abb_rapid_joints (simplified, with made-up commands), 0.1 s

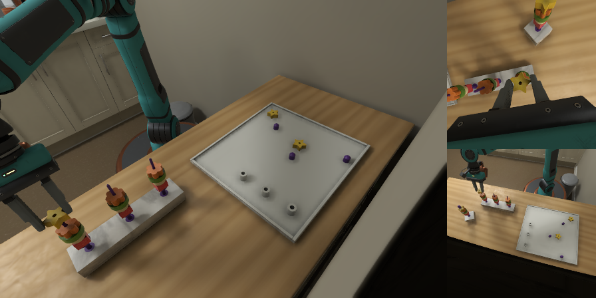R joints 44 3 94 16 70 127, 592 -427 177, 34 3 -94, 9 -100 0, 37. Camera 974 -306 540, -58 42 -70, 63 77 -6
MoveAbsJ [43.7,2.9,94.1,16.0,70.0,127.5], v10, fine, tool0;
g_MoveTo 36.6;

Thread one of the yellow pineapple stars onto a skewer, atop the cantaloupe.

MoveAbsJ [43.7,3.0,96.0,16.2,68.1,127.0], v100, fine, tool0;
g_MoveTo 35.1;
